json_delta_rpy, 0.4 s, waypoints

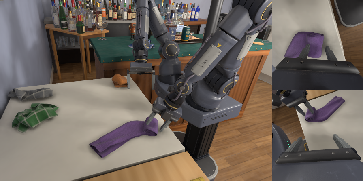R 334 -9 888, 25 62 -75, 93 -37 0, 110. L 355 192 807, 33 -21 -92, -77 50 -39, 55. Base. Camera 685 681 1301, -37 -79 -49, -91 40 4

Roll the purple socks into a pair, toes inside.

{"right": {"position": {"x": 0.2, "y": 0.1, "z": -0.1}}, "left": {"position": {"x": 2.1, "y": -1.4, "z": -1.8}, "grip": 0.35}}
